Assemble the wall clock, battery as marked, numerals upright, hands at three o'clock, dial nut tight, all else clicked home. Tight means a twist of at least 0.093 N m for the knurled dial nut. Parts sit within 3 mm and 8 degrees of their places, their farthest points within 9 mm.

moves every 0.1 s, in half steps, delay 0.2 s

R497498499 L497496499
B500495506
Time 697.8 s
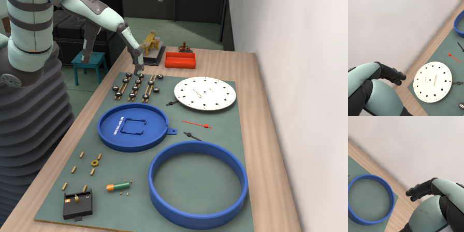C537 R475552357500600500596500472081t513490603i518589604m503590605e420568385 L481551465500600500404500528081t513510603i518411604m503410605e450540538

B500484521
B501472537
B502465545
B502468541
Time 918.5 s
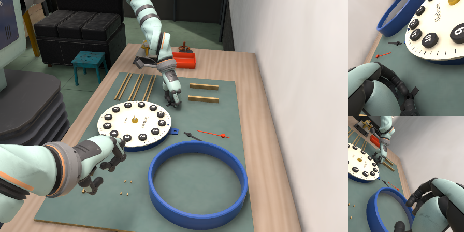C537 R476587327519595525556469577017t514518590i514560592m505537562e388533285 L503629437502600499447502585004t515473590i516451591m505463560e458549513

Lm500500497
hold
Lm500500497
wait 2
Lm500499498
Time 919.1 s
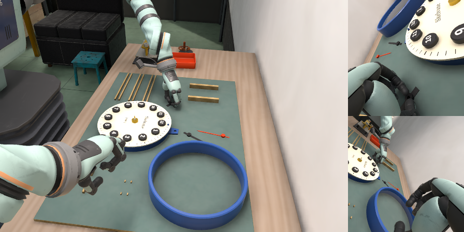C537 R476587327519595525556469577017t514518590i514560592m505537562e388533285 L503628437502600499447502585003t515473590i516451592m505463554e458549513

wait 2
L496494503
L496484503
L498468500t500495498i501505497
L498452500
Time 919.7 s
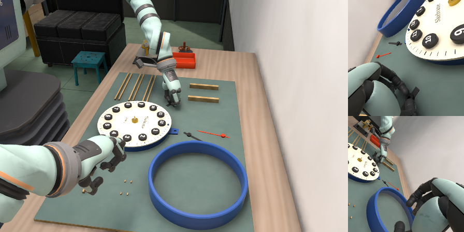C537 R476587327519595525556469577017t514518590i514560592m505537562e388533285 L503627437501600499447502585004t515473590i516452592m505462553e458548514

L496436501500502500500
L491428495500510500500
L481442480500542500500
L469462466500574500500
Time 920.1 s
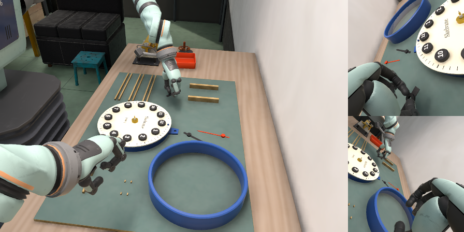C537 R476587327519595525556469577017t514518590i514560592m505537562e388533285 L503615437502600499450502587004t515473590i516452592m505462553e457541516

L460480457500592502500
L457492453500600502500
L457496451498602500500
L455498452498602500500e533530415
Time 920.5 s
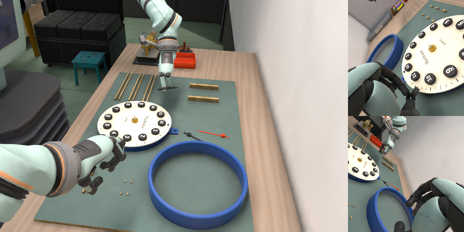C537 R476587327519595525556469577017t514518590i514560592m505537562e388533285 L495610428500600499513501599004t515473590i516452591m505462553e461548509

L455498454500602500500e533516399
L457496453502600500500
L457496453502600500500e517522385
L456498456502600500500
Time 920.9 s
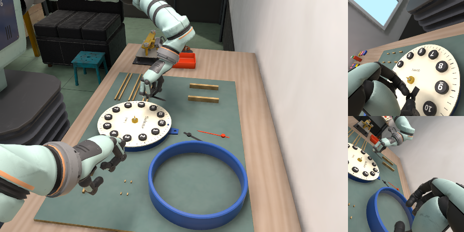C537 R476587327519595525556469577017t514518590i514560592m505537562e388533285 L486610417499600498579502562004t515473590i516452591m505462553e467553489

L458504459502596500500
L463510465502584498500
L477522479502554498500
L489532493500524500500
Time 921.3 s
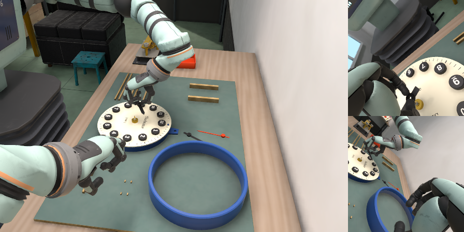C537 R476587327519595525556469577017t514518590i514560592m505537562e388533285 L477611407498600500600502495004t515473590i516452591m505462553e467555466

L496522503500506500500
L499506504
hold
hold
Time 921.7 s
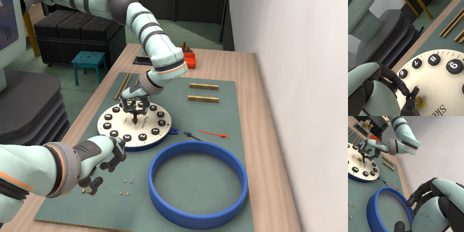C537 R476587327519595525556469577017t514518590i514560592m505537562e388533285 L476616406498600500599502484004t515473590i516452591m505462553e466558462

L496484501500502498500
L496474501498508500500
L496480503496526501500
L496492501496540501500
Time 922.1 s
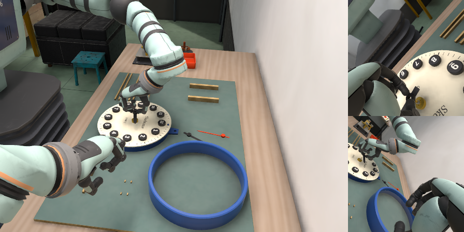C537 R476587327519595525556469577017t514518590i514560592m505537562e388533285 L476614406498600500598502482004t515473590i516452591m505462553e466557462

L494506501496534503500
L494514501498520500500
L498510502
hold
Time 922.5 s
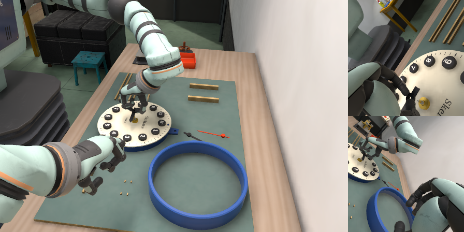C537 R476587327519595525556469577017t514518590i514560592m505537562e388533285 L475615405497600498591502459004t515473590i516452591m505462553e465557458

hold
L496496503
hold
L496498503498500498500
L497504505494500487500
